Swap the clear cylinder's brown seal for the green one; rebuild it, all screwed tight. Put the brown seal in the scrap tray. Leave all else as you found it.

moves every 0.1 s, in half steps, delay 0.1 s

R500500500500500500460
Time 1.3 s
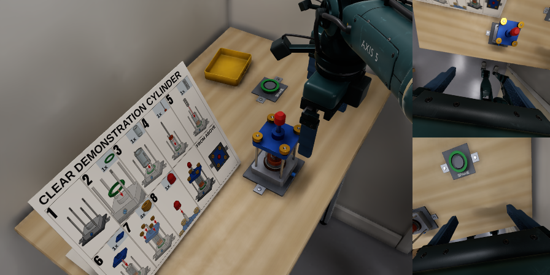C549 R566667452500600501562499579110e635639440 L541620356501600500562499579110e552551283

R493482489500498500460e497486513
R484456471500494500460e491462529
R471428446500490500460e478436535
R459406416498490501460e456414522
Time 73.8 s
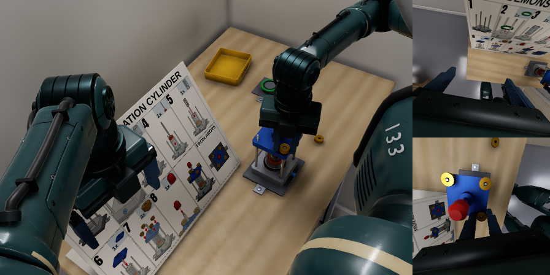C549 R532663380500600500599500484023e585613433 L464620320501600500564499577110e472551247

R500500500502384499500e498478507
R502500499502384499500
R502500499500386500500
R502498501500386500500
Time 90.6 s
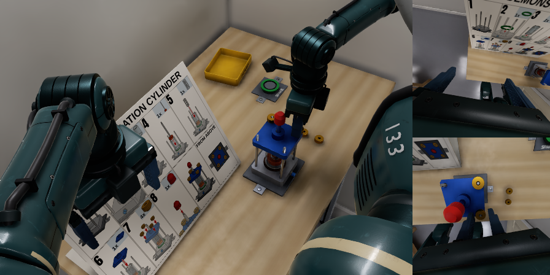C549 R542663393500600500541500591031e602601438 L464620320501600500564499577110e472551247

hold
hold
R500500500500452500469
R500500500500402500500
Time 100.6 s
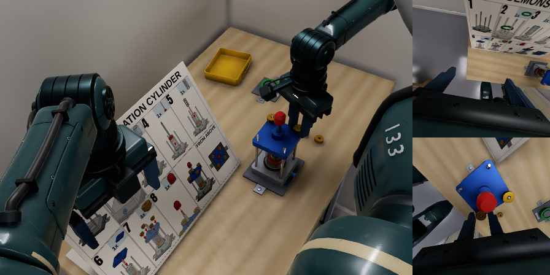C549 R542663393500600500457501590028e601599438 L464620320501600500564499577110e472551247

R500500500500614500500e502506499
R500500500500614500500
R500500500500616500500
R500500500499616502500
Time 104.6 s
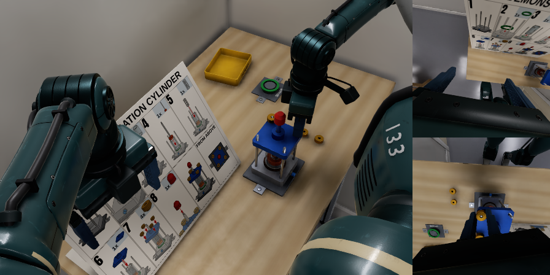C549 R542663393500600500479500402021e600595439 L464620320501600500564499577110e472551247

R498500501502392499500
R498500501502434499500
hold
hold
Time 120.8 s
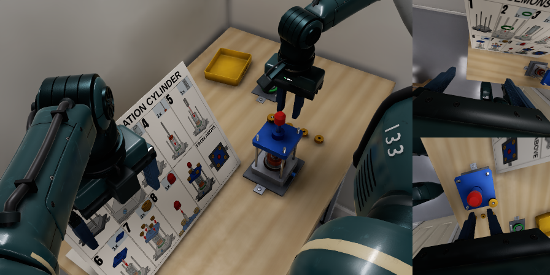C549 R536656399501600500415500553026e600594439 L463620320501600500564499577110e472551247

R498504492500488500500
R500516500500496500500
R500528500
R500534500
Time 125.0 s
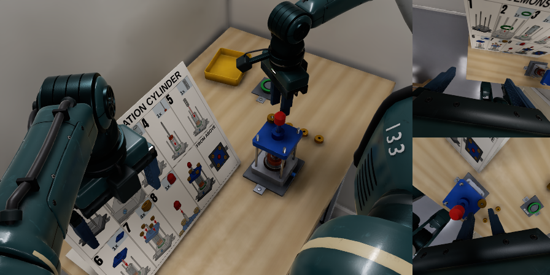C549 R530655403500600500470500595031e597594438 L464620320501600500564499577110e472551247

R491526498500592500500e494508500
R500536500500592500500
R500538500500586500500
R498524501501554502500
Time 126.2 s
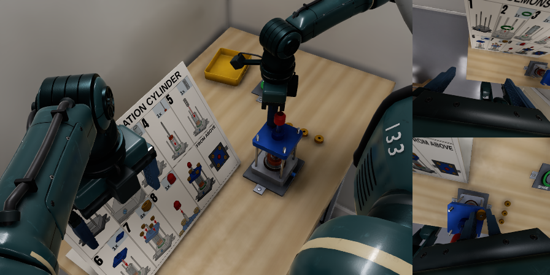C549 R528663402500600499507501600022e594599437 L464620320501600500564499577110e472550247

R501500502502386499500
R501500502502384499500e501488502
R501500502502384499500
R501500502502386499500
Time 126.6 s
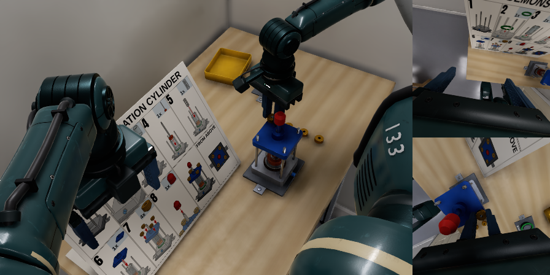C549 R528663402500600499428501569022e594597438 L464620320501600500564499577110e472551247

R501500502502386499500
R501500502502384501500e496488499
R501500502502384501500
R501500502502384501500
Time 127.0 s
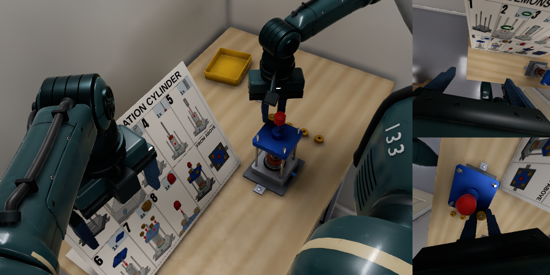C549 R528663402501600500401501489022e593595438 L464620320501600500564499577110e472551247

R501500502502384501500
R501500502502386499500
R501500502500386500500e502488501
R501500502500384500500
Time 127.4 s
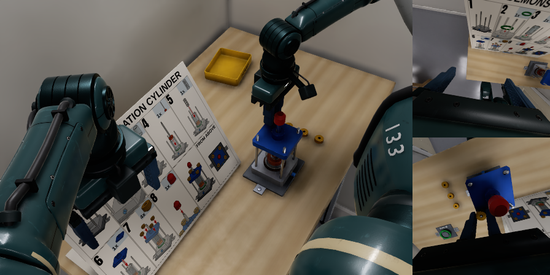C549 R528663403500600500455500411022e593594438 L464620320501600500564499577110e472550247

R501500502502384499500
R501500502502394499500
R501500502502434499500
hold
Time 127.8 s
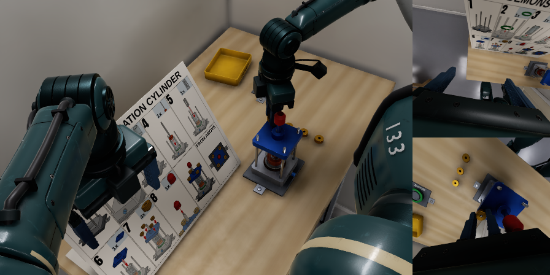C549 R528663403500600500525500403022e593593438 L464620320501600500564499577110e472550247

hold
hold
R501500502500548500514e498494501
R501500502500598500506
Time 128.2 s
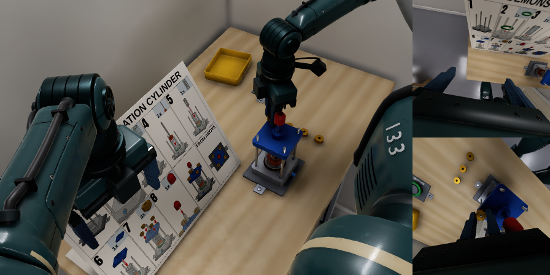C549 R528663403500600500513500401025e593593438 L464620320501600500564499577110e472551247

R500498500500614500500
R499498498500614500500
R499502498500614500500
R500502500500616500500e500502500
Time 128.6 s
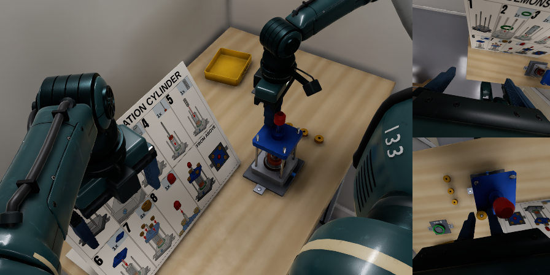C549 R528663403500600500432500427028e593595438 L464620320501600500564499577110e472551247

R500500500500616500500
R500500500500614500500
R500500500500614500500
R498500501500616500500e502502501
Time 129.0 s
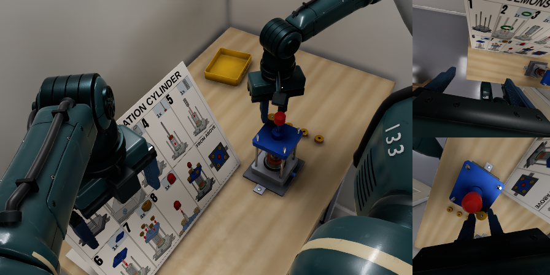C549 R528663403500600500400500495028e593595438 L464620320501600500564499577110e472551247

R500500500498616501500
R500500500498614501500
R500500500500614500500
R500500500500616500500e500502500
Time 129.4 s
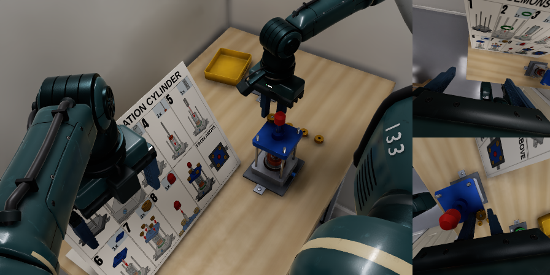C549 R528663403500600500441500581028e594597438 L464620320501600500564499577110e472551247

R499500498498616501500
R500500500498614501500
R500500500500614500500
R500500500500614500500e500502500
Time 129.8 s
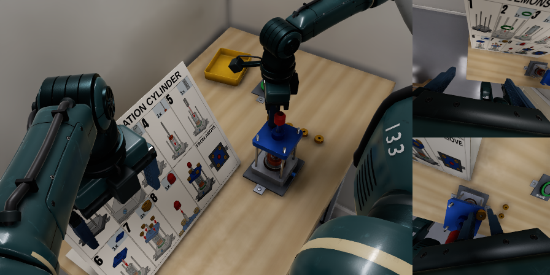C549 R528663403500600500514500599028e594598438 L464620320501600500564499577110e472551247

R500500500498614501500
R500500500498616501500
R500500500498616501500
R500500500500614500500e500502500
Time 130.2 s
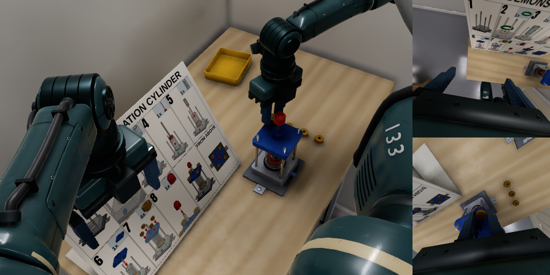C549 R528663403500600500591501542028e594600437 L464620320501600500564499577110e472551247

R500500500500614500500
R499500498498616501500
R500500500498616501500
R501500502500606500500
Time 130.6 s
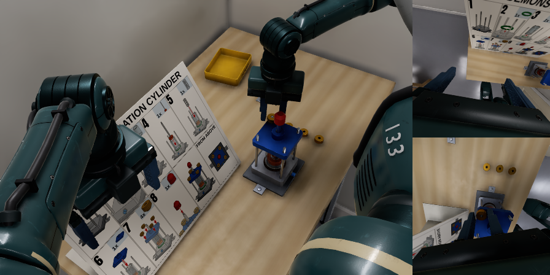C549 R528663403500600500594500467028e595601437 L464620320501600500564499577110e472551247

R500500500500566500500e500500500
hold
R500500500
R500502500500500500500
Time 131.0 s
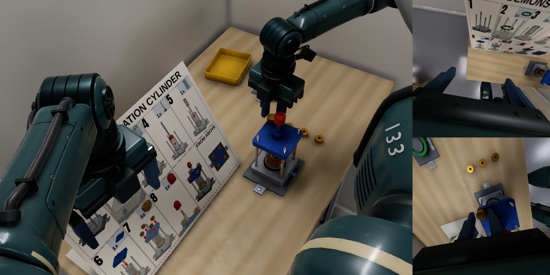C549 R528663403500600500574500433028e595602437 L464620320501600500564499577110e472551247

hold
R500500500
R500500500500492500472
R500500500500450500500
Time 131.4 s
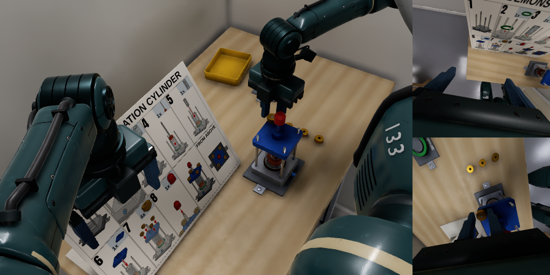C549 R528663403500600500575500434025e595602437 L464620320501600500564499577110e472551247

R500500500500408500500
R500498500502388499500
R500500500502384499500e499486502
R500500500500384500500
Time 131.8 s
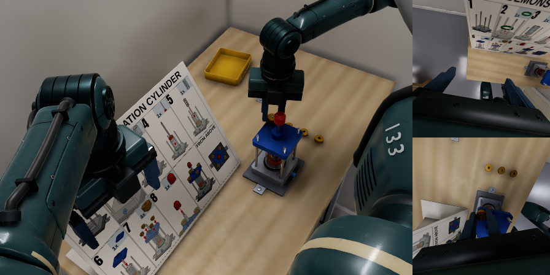C549 R528663403500600500600500496022e594602437 L464620320501600500564499577110e472551247

R500498500500386500500
R500498500500386500500
R500498500500386500500e501488502
R500498500502384499500
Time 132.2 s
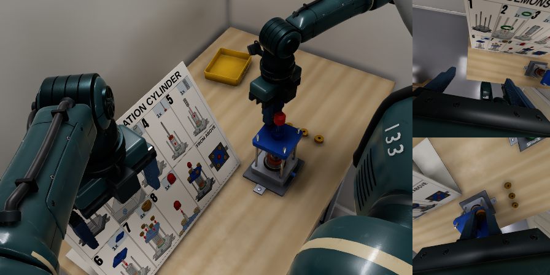C549 R528663403500600499567500574022e594600437 L464620320501600500564499577110e472551247

R501500502502384499500
R501500502500386500500e498490501
R501498502502386499500
R501498502502384501500
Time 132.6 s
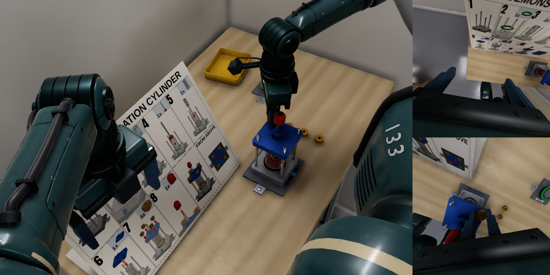C549 R528663402501600500475501597022e593597438 L464620320501600500564499577110e472551247

R501498502500384500500
R501500502502386499500e498492501
R501500502502386501500
R501500502502384499500
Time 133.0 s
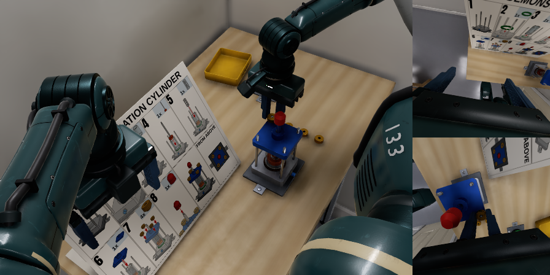C549 R528663402501600500415501552022e593597438 L464620320501600500564499577110e472551247

R501500502502384501500e496488499
R501498502502386501500
R501498502502386499500
R501500502500384500500
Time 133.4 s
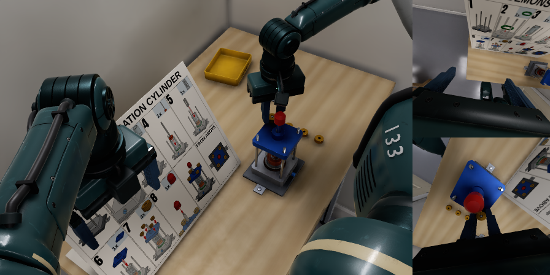C549 R528663402501600500406501467022e593595438 L464620320501600500564499577110e472551247

R499500502501384502500e500488500
R499500502502386501500
R499500502502386499500
R499498502500384500500
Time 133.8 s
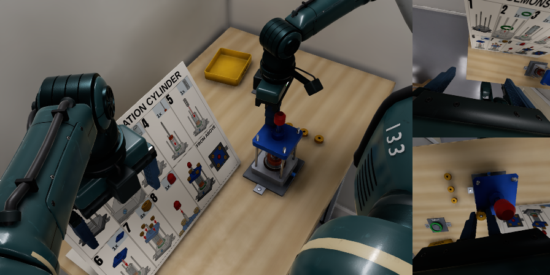C549 R528663403500600500476500403022e593593438 L464620320501600500564499577110e472551247

R499498502501392502500
R499500502502434501500
hold
hold
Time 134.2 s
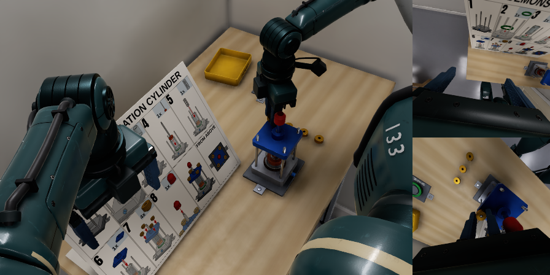C549 R528663403500600500527500404022e593593438 L464620320501600500564499577110e472551247

hold
R499500502500548500515e496494499
R499500502500598500506
R500500500500616500500
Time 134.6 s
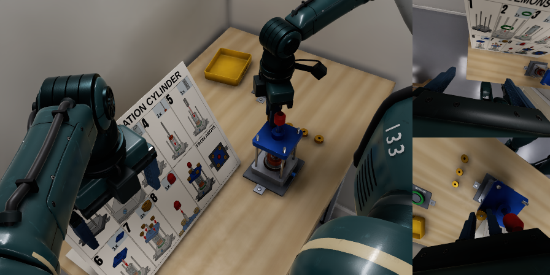C549 R528663403500600500491500400030e593593438 L464620320501600500564499577110e472551247

R501500498500616500500
R500500500500614500500
R500500500500614500500e500502500
R500500500500616500500
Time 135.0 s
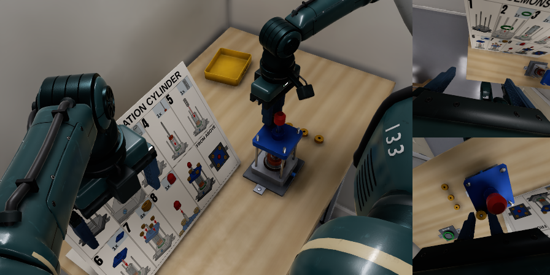C549 R528663403500600500424500435028e593595438 L464620320501600500564499577110e472551247

R500500500500614500500
R500500500500614500500
R500500500500616500500e500502500
R502500499500616500500
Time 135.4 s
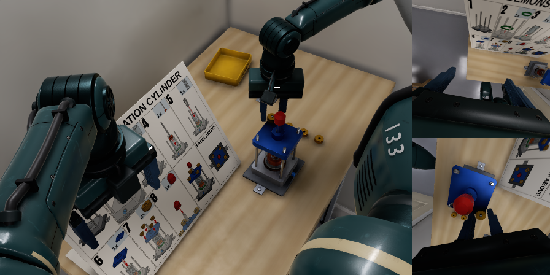C549 R528663403500600500404500528028e593596438 L464620320501600500564499577110e472551247

R499500498500614500500
R499500498498614501500e498504499
R500500500498614501500
R501500502500616500500
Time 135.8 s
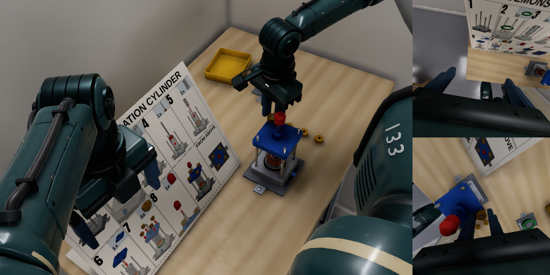C549 R528663403500600500450500587028e593597438 L464620320501600500564499577110e472551247

R500500500500616500500
R499500498498614501500e504504501
R500500500498614501500
R500500500500616500500
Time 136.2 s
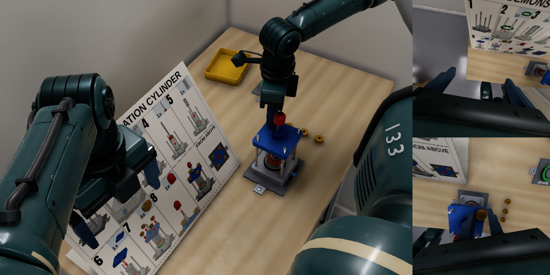C549 R528663403500600499545501589028e594598438 L464620320501600500564499577110e472551247

R500500500500616500500
R500500500500614500500e500502500
R500500500500614500500
R500500500498614501500
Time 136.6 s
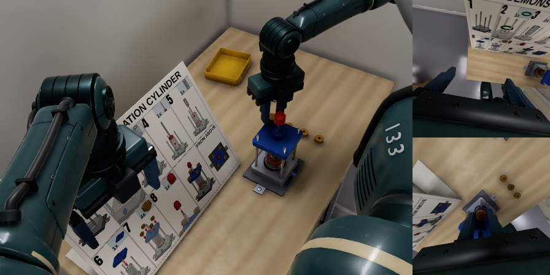C549 R528663403500600500595500532028e594600437 L464620320501600500564499577110e472551247

R500500500498614501500
R500500500500616500500e504506501
R500500500500608500500
R500500500500566500500
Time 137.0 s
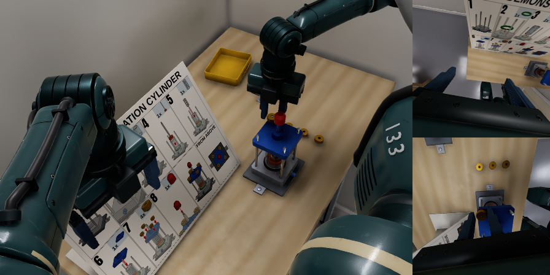C549 R528663403500600500585500448028e595602437 L464620320501600500564499577110e472551247

R500500500500522500500
hold
hold
R500500500500450500472
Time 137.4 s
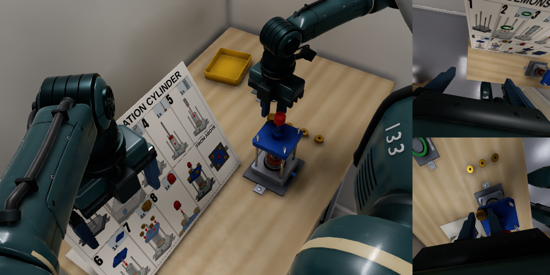C549 R528663403500600500574500433028e595602437 L464620320501600500564499577110e472551247

R500500500500402500500e501490502
R500500500500388500500
R500500500502386499500
R500500500502384499500e496488501
